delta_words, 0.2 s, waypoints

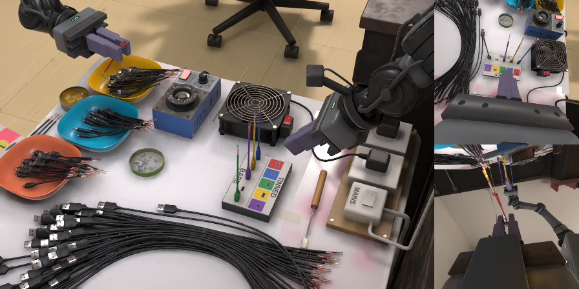R -186 606 865, 81 0 -59, 59 0 81, 11. L 115 654 664, -60 76 25, 39 0 92, 0. Base. Camera 780, -1 70 71, 100 2 0

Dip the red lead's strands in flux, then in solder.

R right 60 up 9 near 14 ccw 2 close 11 L right 1 open 1 B500500500
